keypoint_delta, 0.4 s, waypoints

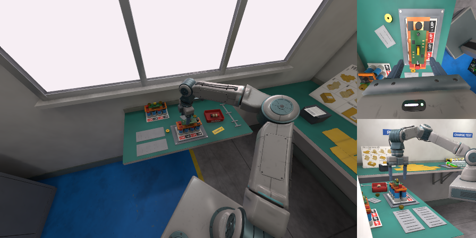R 42 559 480, -2 100 0, 34 0 -94, 70. Base. Head 32 50. Camera 694, 0 76 65, 100 0 0

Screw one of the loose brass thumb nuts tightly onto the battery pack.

R417515491493501465508501536 B500500500
